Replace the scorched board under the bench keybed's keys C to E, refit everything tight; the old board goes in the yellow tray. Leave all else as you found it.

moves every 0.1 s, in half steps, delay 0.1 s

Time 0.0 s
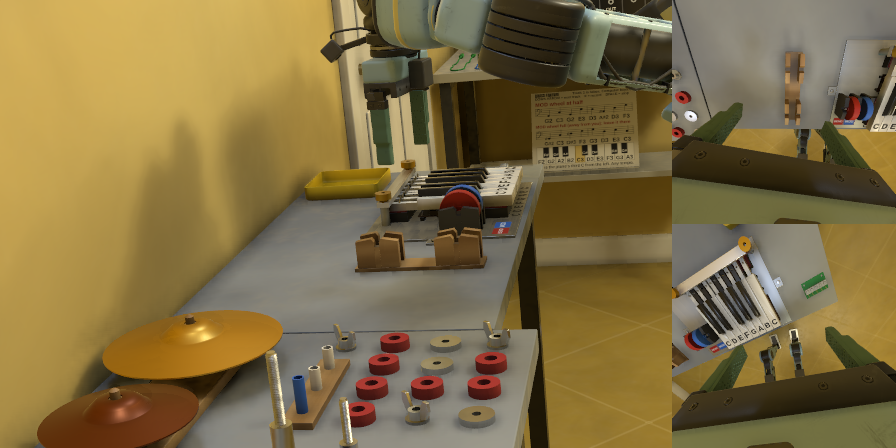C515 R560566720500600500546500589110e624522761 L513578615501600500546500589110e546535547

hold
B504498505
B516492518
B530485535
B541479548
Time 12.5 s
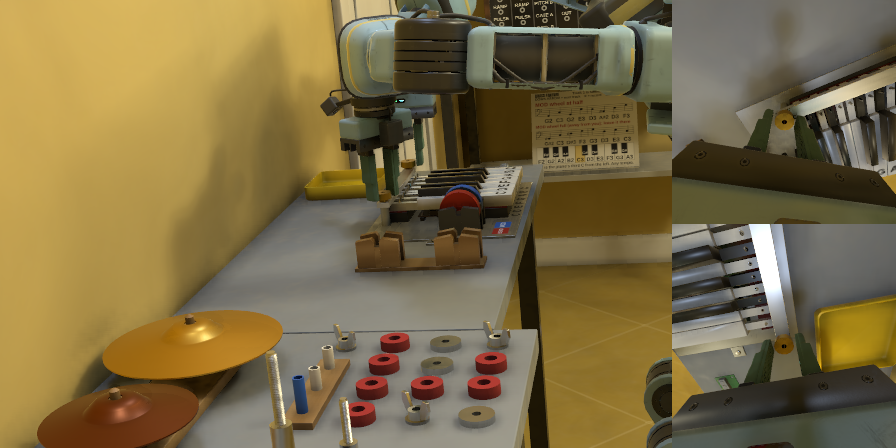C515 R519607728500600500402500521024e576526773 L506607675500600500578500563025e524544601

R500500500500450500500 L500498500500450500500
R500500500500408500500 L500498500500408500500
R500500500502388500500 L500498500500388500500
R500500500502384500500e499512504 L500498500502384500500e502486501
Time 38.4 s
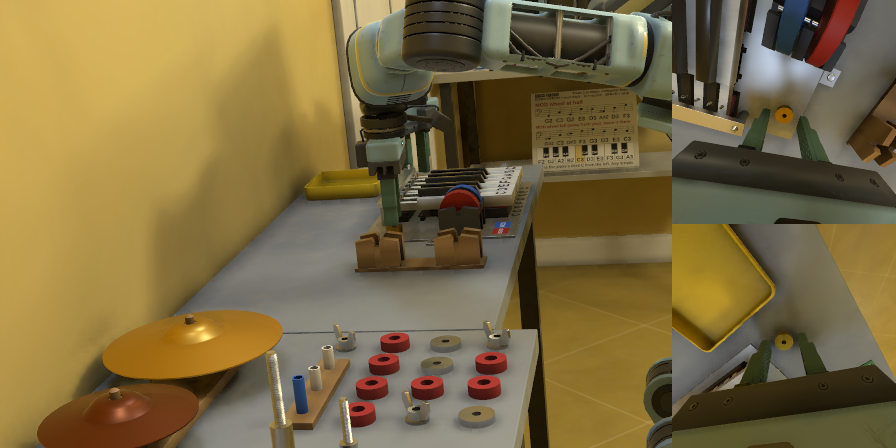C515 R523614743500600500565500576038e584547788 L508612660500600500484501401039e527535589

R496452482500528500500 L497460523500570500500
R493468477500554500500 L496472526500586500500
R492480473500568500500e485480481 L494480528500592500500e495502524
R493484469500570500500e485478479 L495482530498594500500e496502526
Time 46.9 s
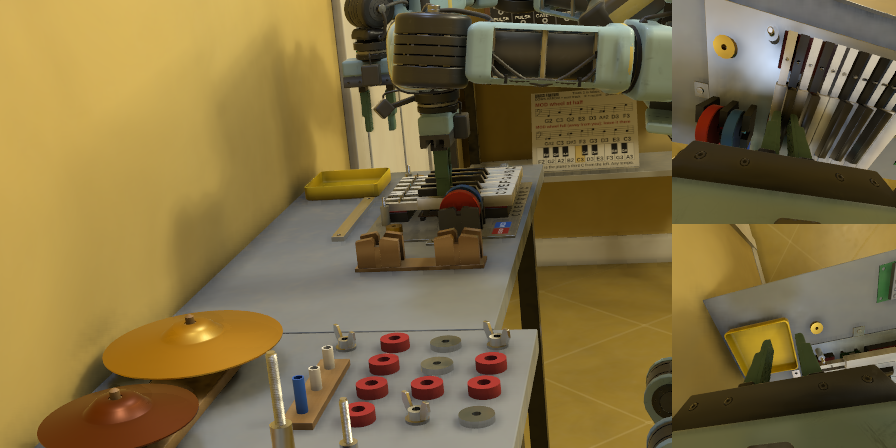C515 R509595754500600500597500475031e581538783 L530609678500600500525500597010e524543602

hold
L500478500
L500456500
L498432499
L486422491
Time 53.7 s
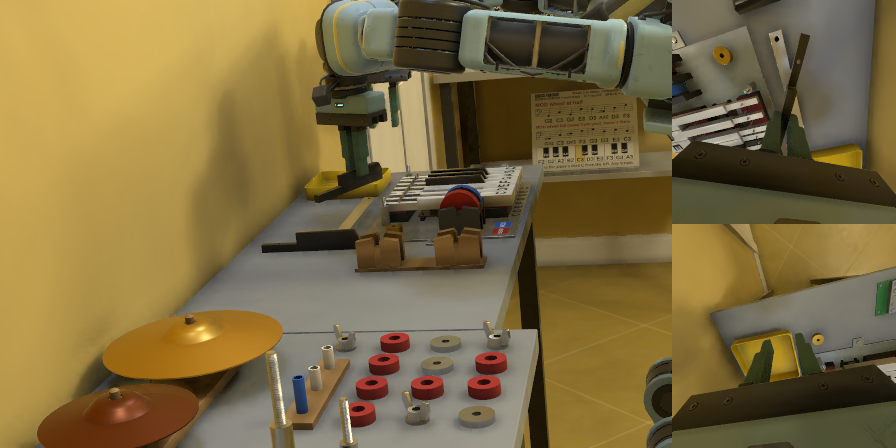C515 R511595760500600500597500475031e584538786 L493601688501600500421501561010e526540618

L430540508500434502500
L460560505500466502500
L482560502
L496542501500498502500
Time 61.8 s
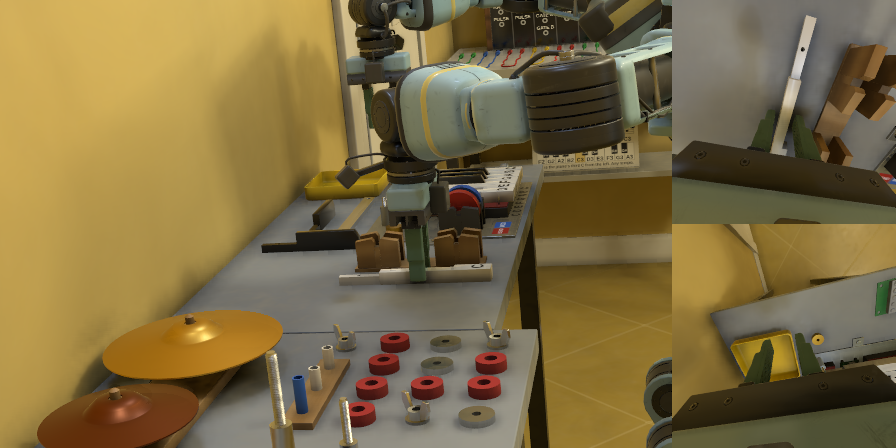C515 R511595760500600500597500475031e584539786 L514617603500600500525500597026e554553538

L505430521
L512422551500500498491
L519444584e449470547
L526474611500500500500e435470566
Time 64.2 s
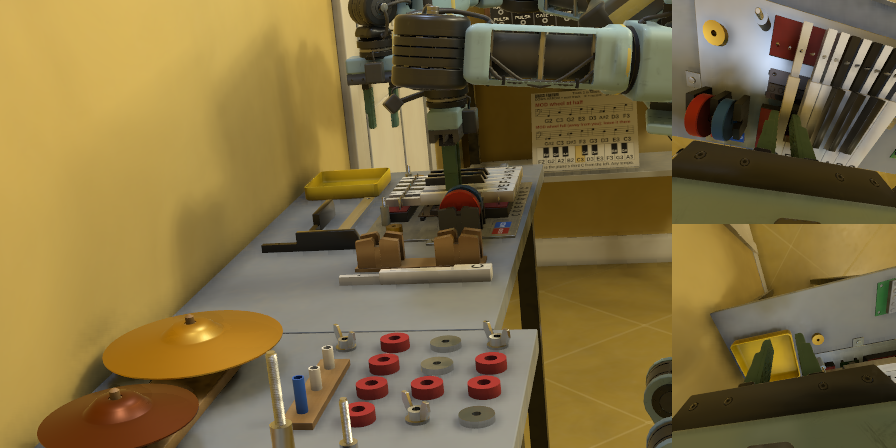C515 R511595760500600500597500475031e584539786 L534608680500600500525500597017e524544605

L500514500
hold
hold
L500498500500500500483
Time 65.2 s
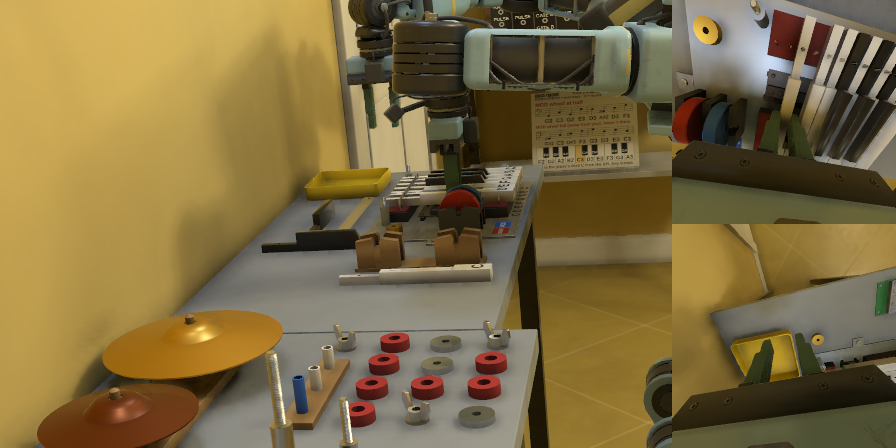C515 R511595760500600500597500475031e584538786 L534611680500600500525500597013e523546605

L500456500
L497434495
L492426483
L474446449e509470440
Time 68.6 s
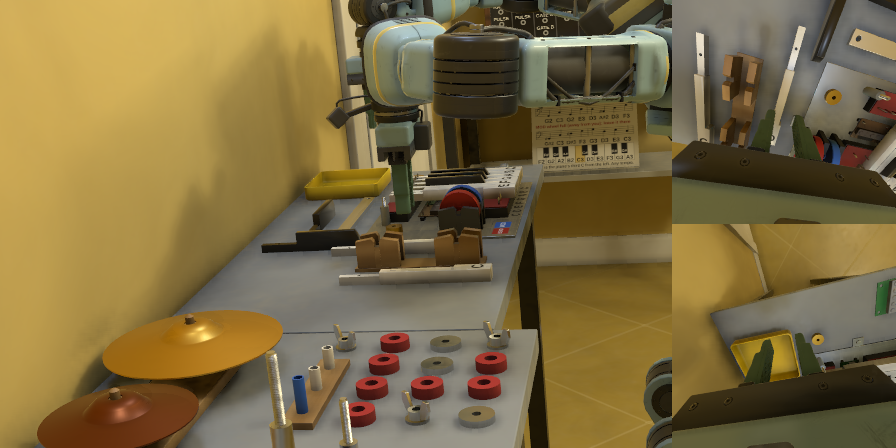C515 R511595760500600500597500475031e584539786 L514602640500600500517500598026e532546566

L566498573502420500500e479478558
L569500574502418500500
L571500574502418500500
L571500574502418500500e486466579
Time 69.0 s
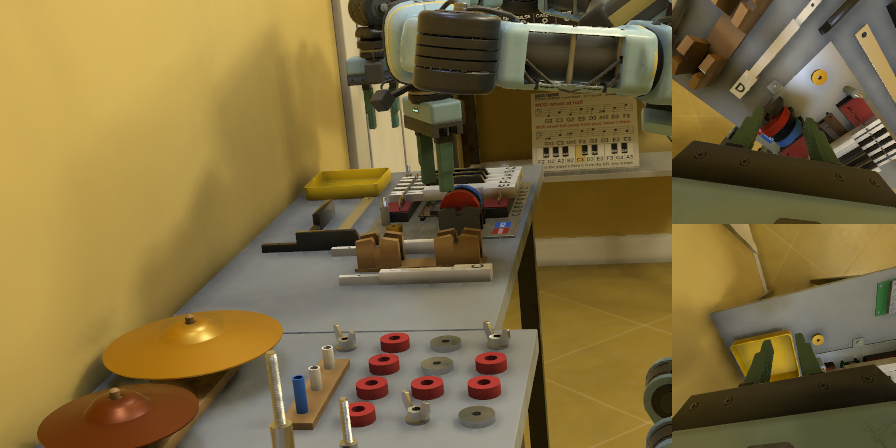C515 R511595760500600500597500475031e584539786 L530600656500600500455500589057e527539582

L571502576502416500500e490464589
L571502576500414498500e493470594
L565502567501422498500e499476584
L547500553502442500500
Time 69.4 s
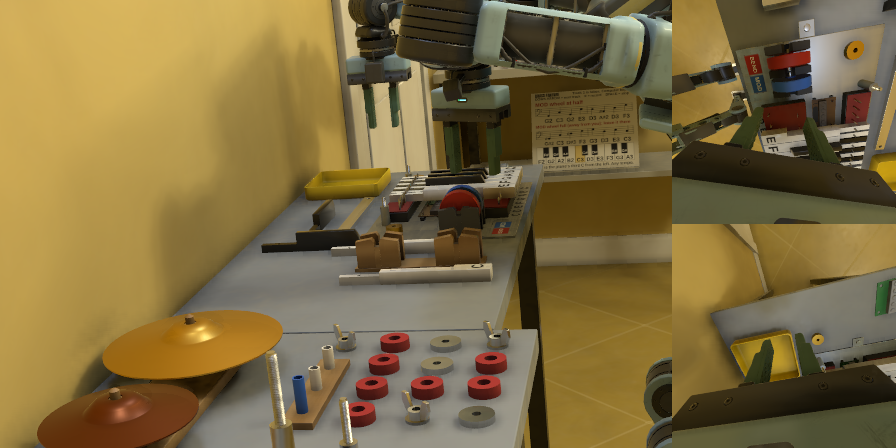C515 R511595760500600500597500475031e584539786 L544600671500600500415500553057e526534597

L530502532502464500500
L513500513500484500500
L502500501500496500500
hold
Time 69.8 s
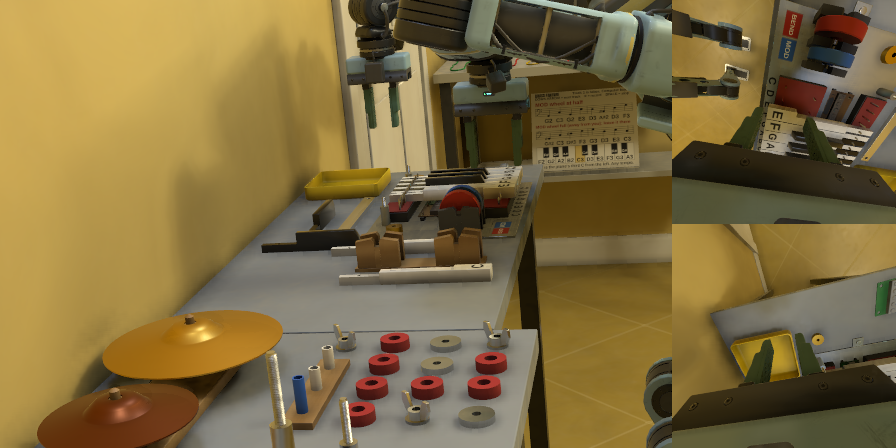C515 R511595760500600500597500475031e584539786 L551600678500600500403500525057e527531607

hold
L500520500
L500542500
L500546500
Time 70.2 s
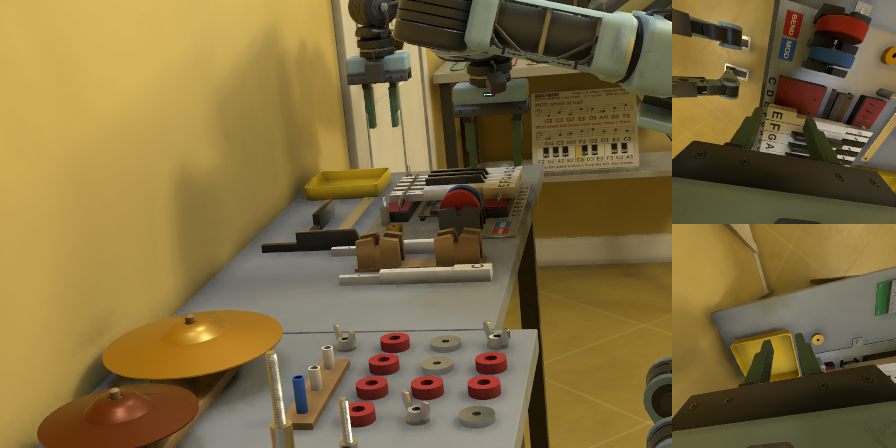C515 R511595760500600500597500475031e584539786 L551603678500600500403500525057e526533607

L500538500
L500532500
L500526502
L500516500
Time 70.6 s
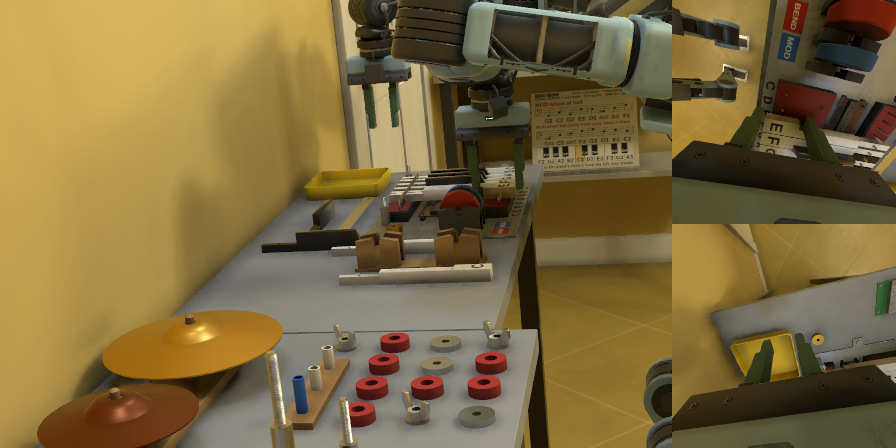C515 R511595760500600500597500475031e584539786 L551611678500600500403500525057e525538609

hold
hold
L500498500500500500483
hold
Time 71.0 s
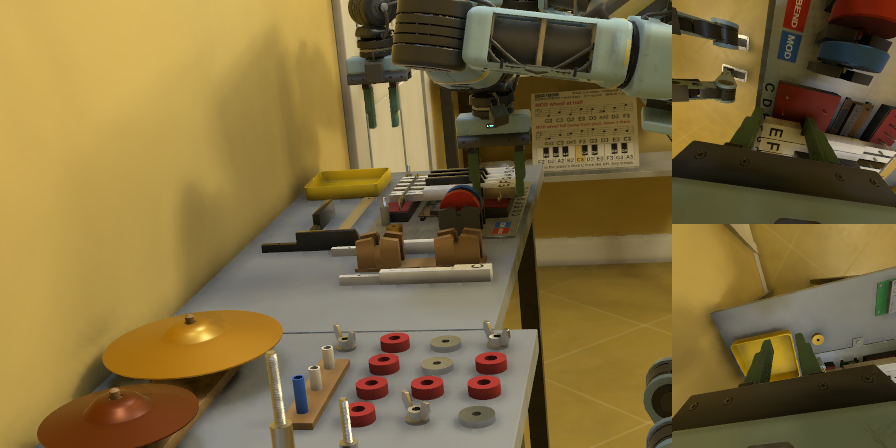C515 R511595760500600500597500475031e584539786 L551612678500600500403500525056e525538609

hold
hold
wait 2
L500480500
L498456500
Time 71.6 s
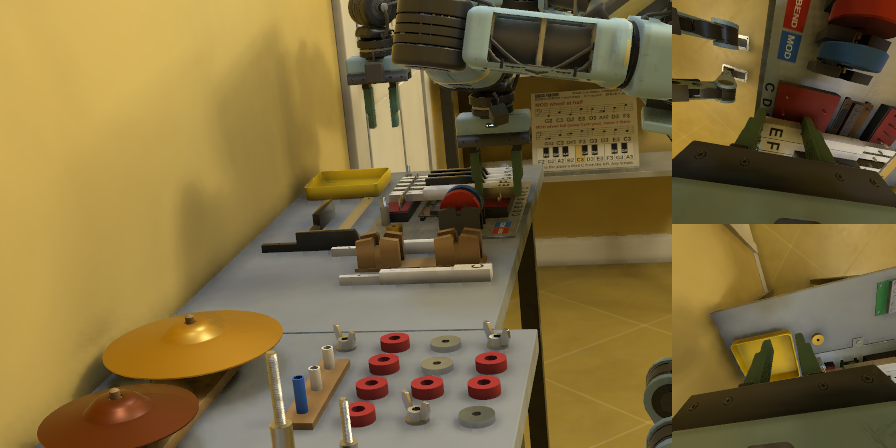C515 R511595760500600500597500475031e584539786 L551612678500600500403500525049e525537608

L495432497e510456483
L487420489500494500500
L456438463500470500500
L423466436500444500500
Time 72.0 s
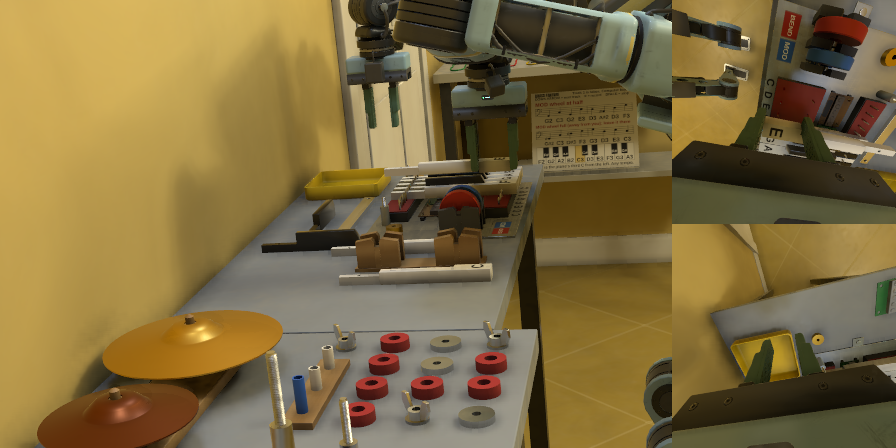C515 R511595760500600500597500475031e584539786 L550599677500600500403500523049e527530605

L406484421500432500500
L403490420500430500500
L404492422500430500500e519502422
L403494420500432500500e521502431
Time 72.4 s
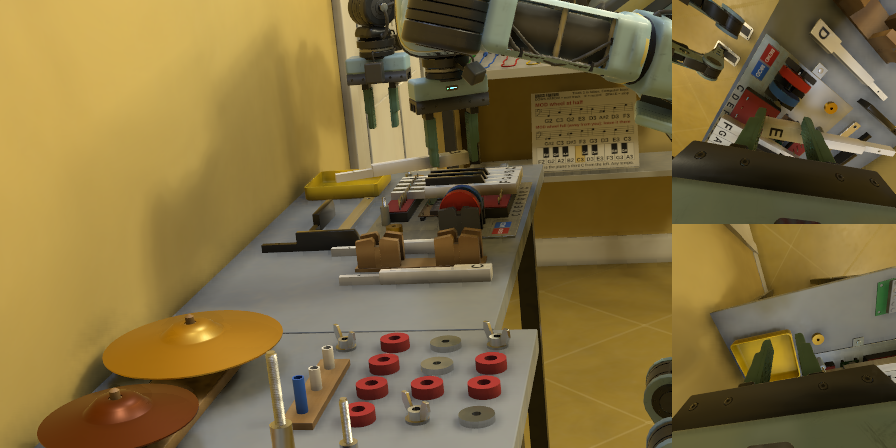C515 R511595760500600500597500475031e584539786 L528594660501600501404501471049e530530582

L403492420500432502500e520506438
L401492420499432502500e517508451
L404492422498432500500e516504461
L404496422500432500500
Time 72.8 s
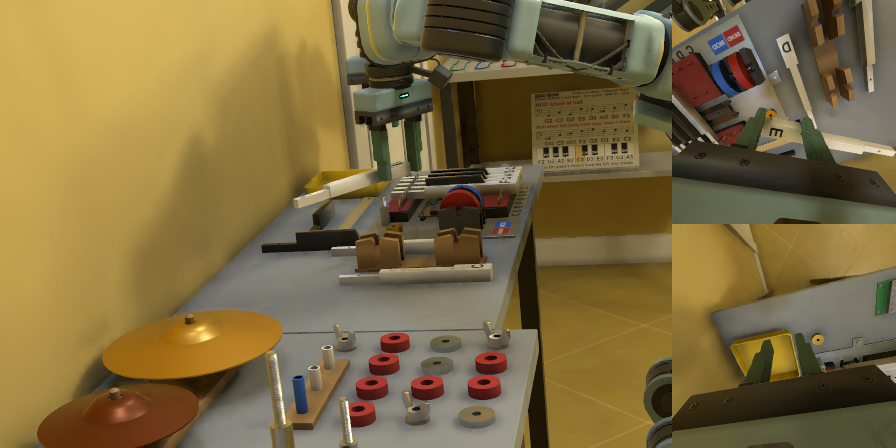C515 R511595760500600500597500475031e584539786 L507592643500600500432501427049e534532570

L404502422500432502500
L413520428500436500500
L444562455500460500500
L476600483e490536500
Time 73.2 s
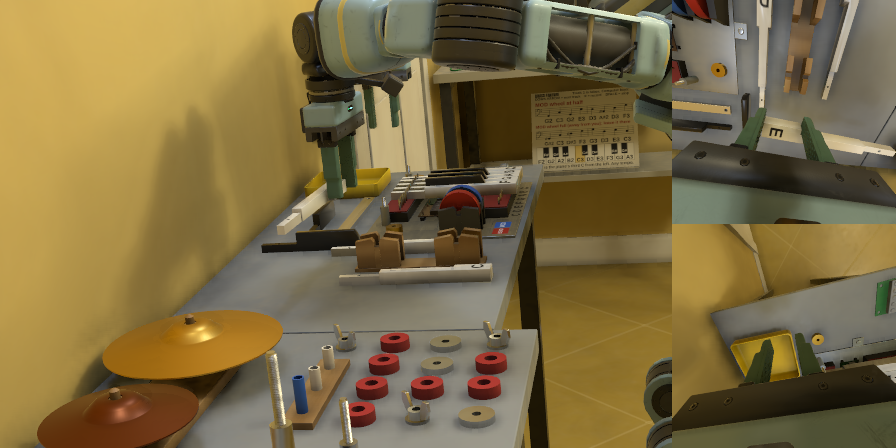C515 R511595760500600500597500475031e584539786 L489594629501600501470501405049e534534567

L495606497
L500586502499502502500
L502560501
L500534502
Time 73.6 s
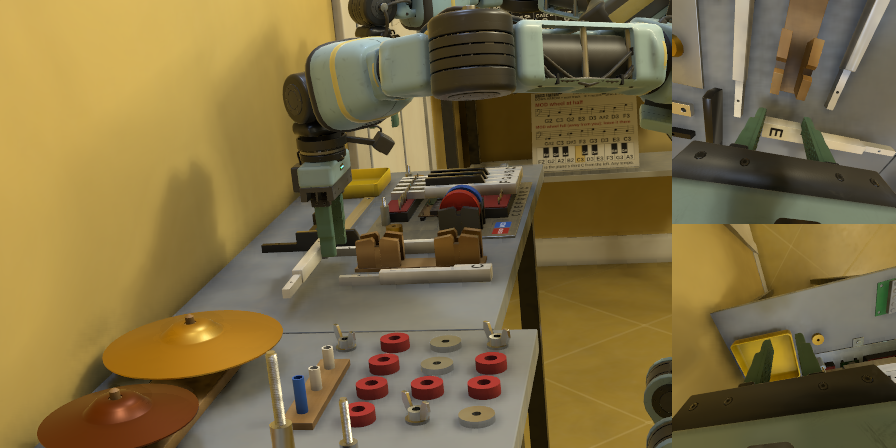C515 R511595760500600500597500475031e584538786 L486616626500600500475500403049e532543568

L500514502
hold
hold
L500502500501500498513
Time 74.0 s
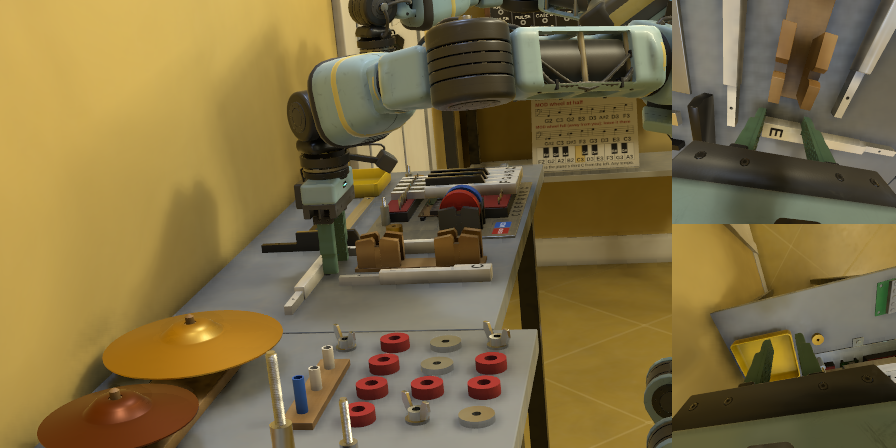C515 R511595760500600500597500475031e584538786 L486618627500600500475500403049e532544568

hold
L500500500500500500500
hold
R501500496500500500491
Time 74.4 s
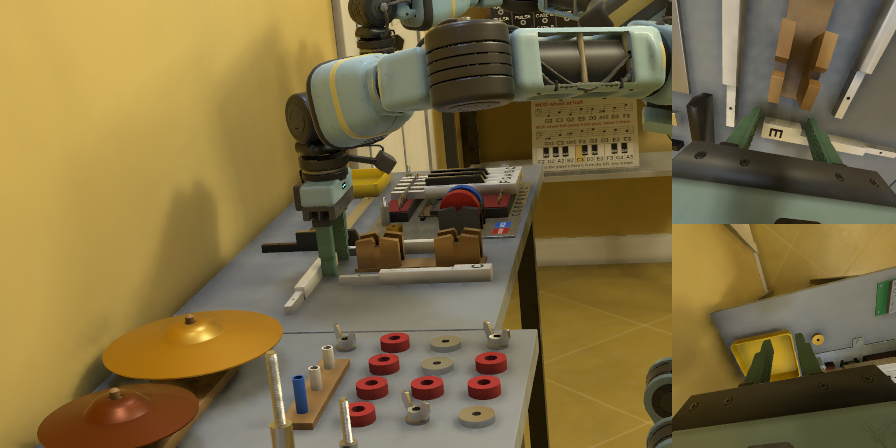C515 R511595760500600500597500475031e584538786 L486619627500600500475500403062e531544568

R506502474 L500492500
R512506444 L500484500
R517510414 L500476500
R522512392 L500472498
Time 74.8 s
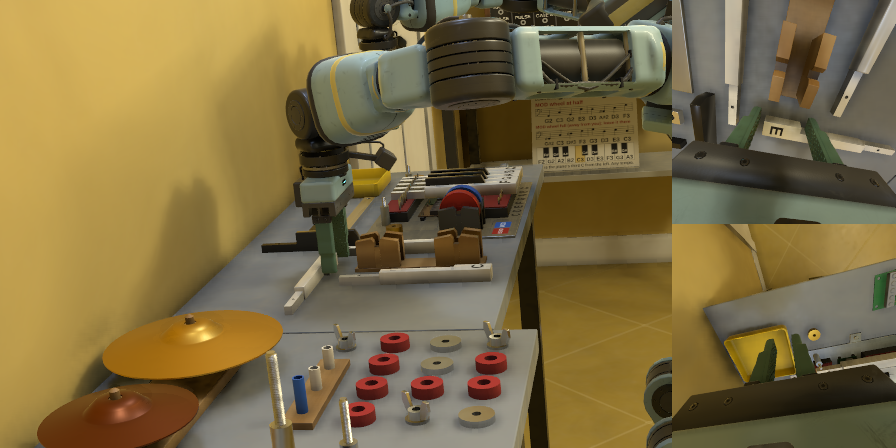C515 R512596754500600500597500475022e583538786 L486617627500600500475500403062e532544568

R526512381 L499464496
R527514379500500500500e465488457 L499458494
R527514379 L499452494
R525512379 L500452492
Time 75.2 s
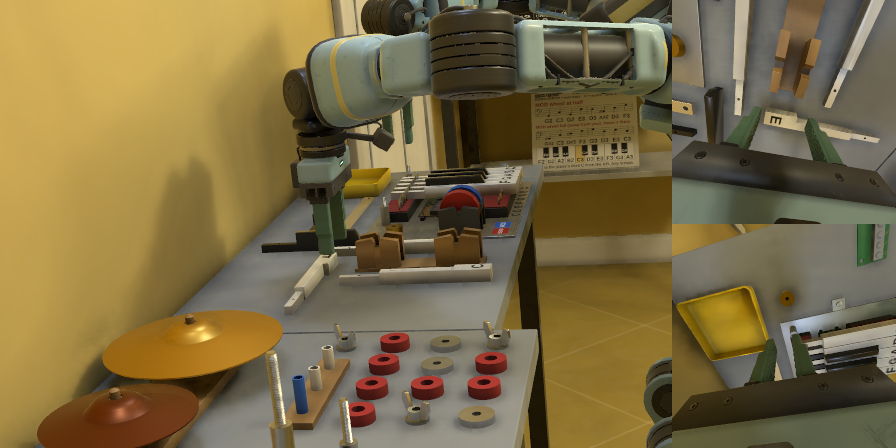C515 R518599726500600500597500475022e574536776 L486608626500600500475500403062e533540566

R525514379 L498456490
R526514381 L498462490
R526512383e462494423 L498468492
R526510389 L499474494e506484499
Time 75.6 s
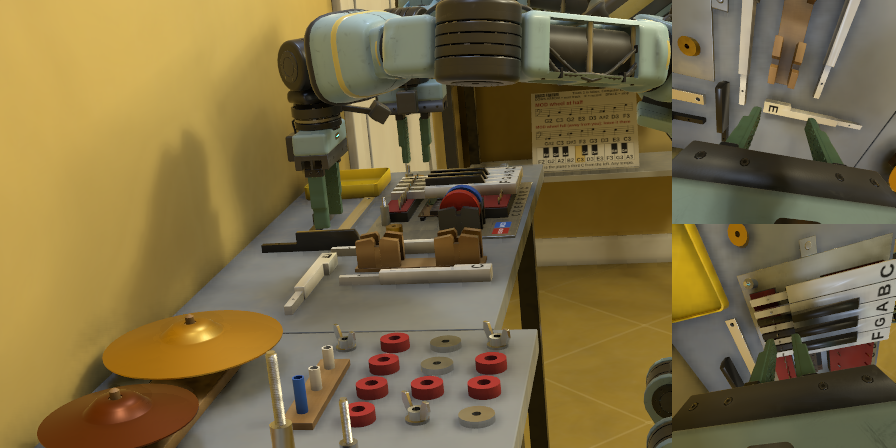C515 R522602703500600500597500475022e567537765 L485600624500600500475500403062e534537565

R519508413 L499482494
R513506442 L500486498
R505504470 L500494498
hold
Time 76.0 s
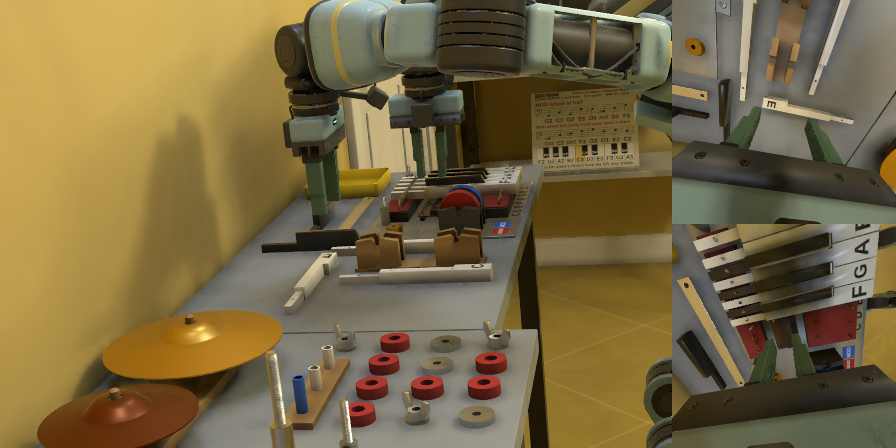C515 R526604683500600500597500475022e561536751 L485595623500600500475500403062e535535565

R500500500 L500500500
hold
R500504500
R500522500
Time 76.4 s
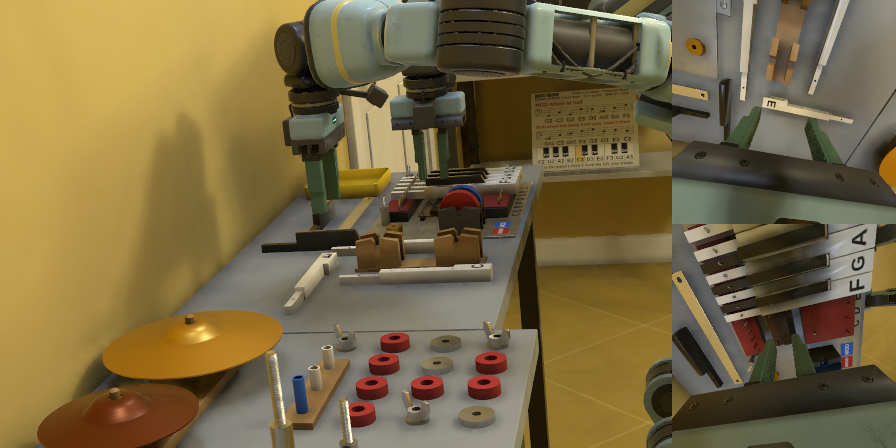C515 R526604683500600500597500475022e561536751 L485595623500600500475500403062e535535565

R500540502
R500544502
R500540502
R500534500
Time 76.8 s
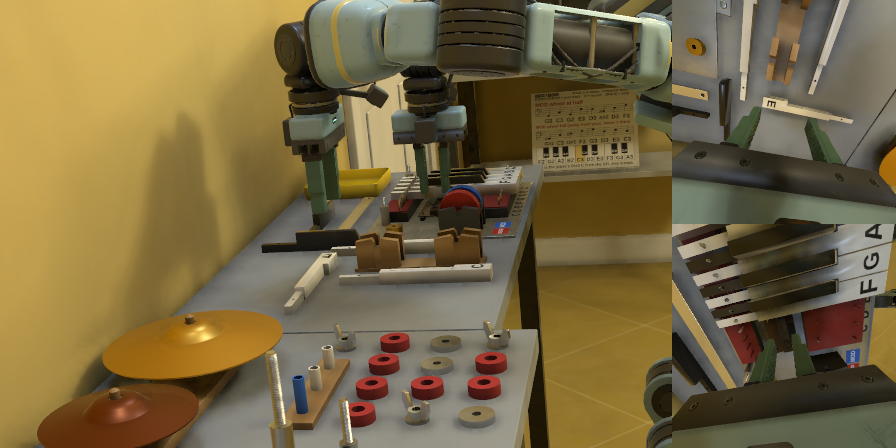C515 R527610683500600500597500475022e560540751 L485595623500600500475500403062e535535565

R502528500
R500516500
hold
hold
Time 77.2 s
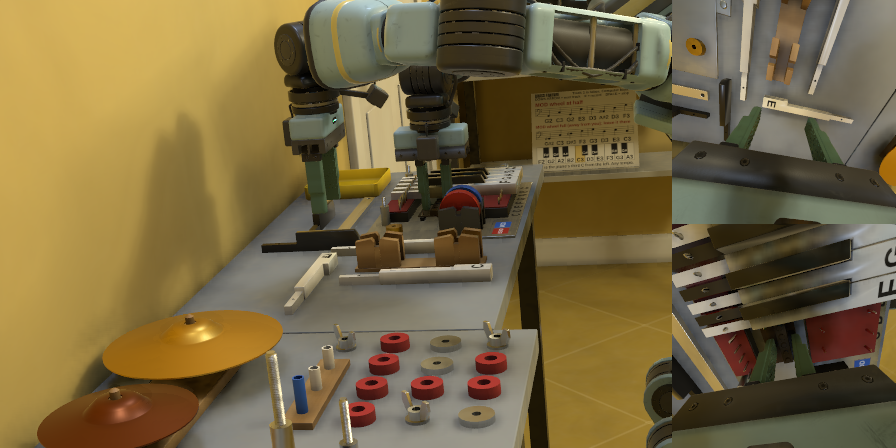C515 R527616683500600500597500475022e559543750 L485595623500600500475500403062e535535565

R500500500500500500487
hold
hold
hold
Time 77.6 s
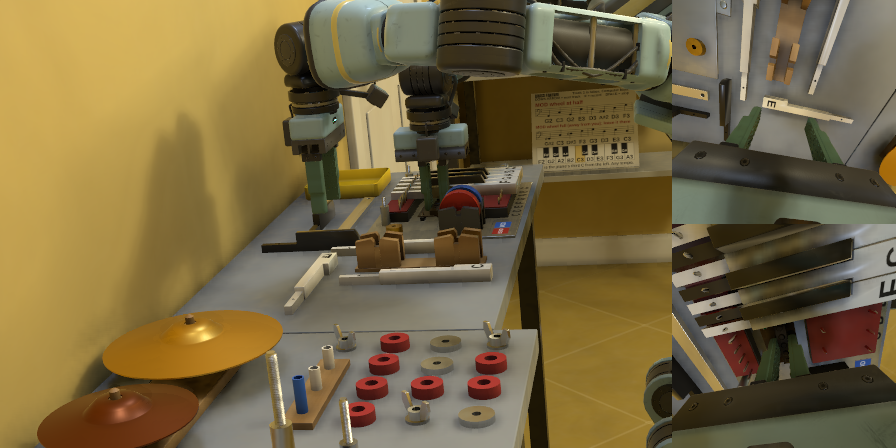C515 R527616683500600500597500475013e559543750 L485595623500600500475500403062e535535565

hold
R500500500500500500496
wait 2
R500476500
R500448500
R499416502
R494404512500494500500e516446509
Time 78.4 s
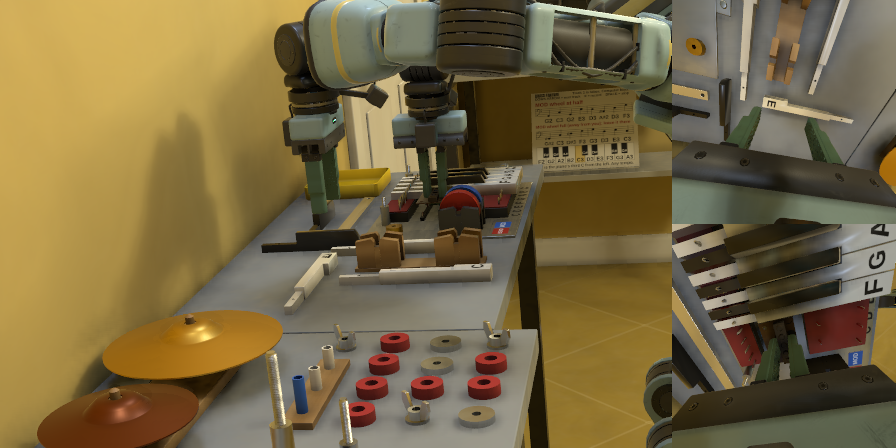C515 R527609683500600500597500475013e560540751 L485595623500600500475500403062e535535565

R476434547500468500500e517472529
R453478583501438498500e515506546
R441508602501424498500
R438518607500422500500
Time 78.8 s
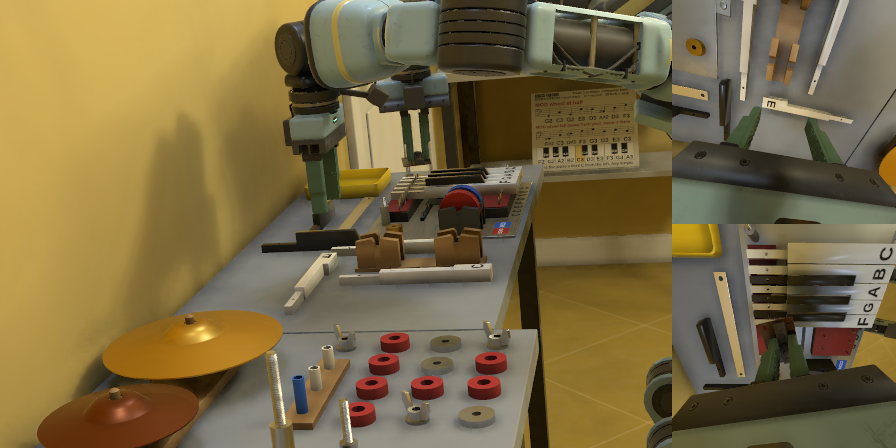C515 R520598695500600500600500506013e563535757 L485595623500600500475500403062e535535565

R440522606500422500500
R440522606500422502500
R442524604500422502500
R443522601502422500500
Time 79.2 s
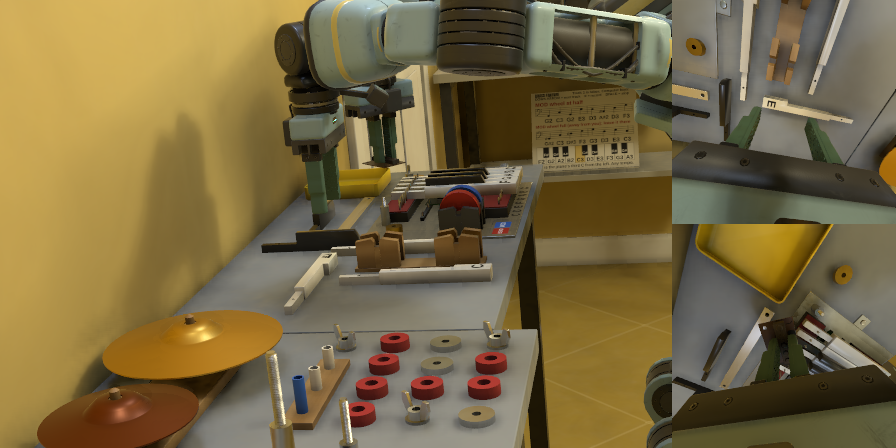C515 R507602719500600499580501559013e567542767 L485595623500600500475500403062e535535565

R444520597502424500500
R446520595500428502500
R456516578500442502500
R469512554500458500500
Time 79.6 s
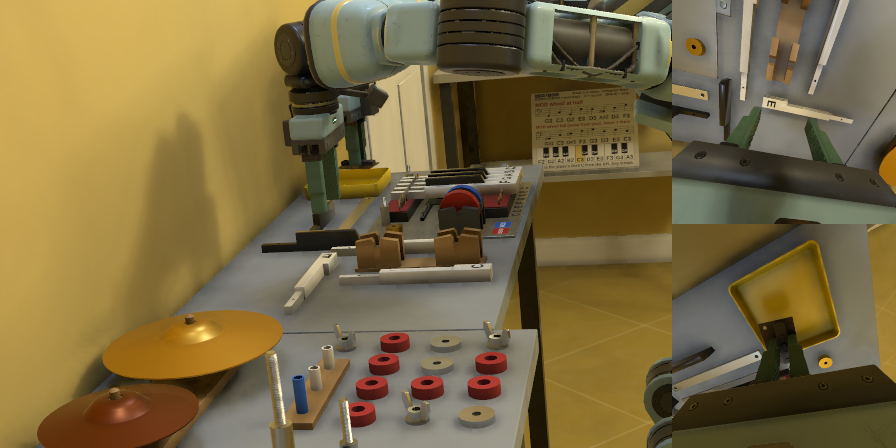C515 R496607740500600499539501592013e567548769 L485595623500600500475500403062e535535565

R484504526502476500500
hold
R500500498
hold
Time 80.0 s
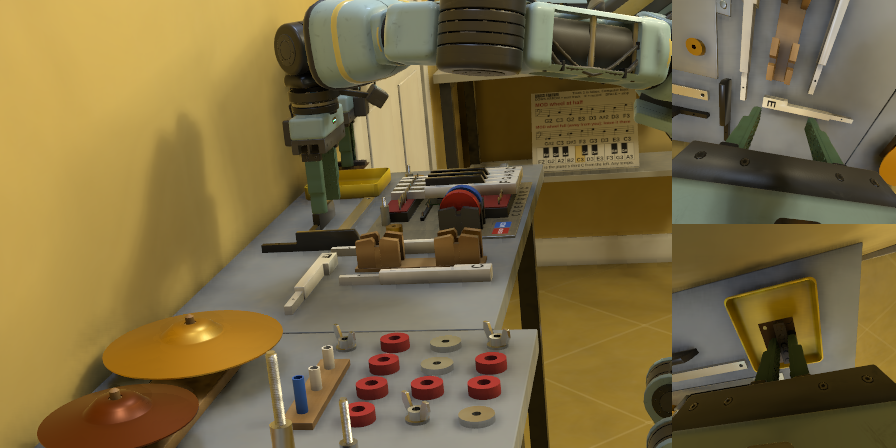C515 R493608745500600500525500597013e566550768 L485595623500600500475500403062e535535565

hold
hold
R496518499
R492536500
R492542502
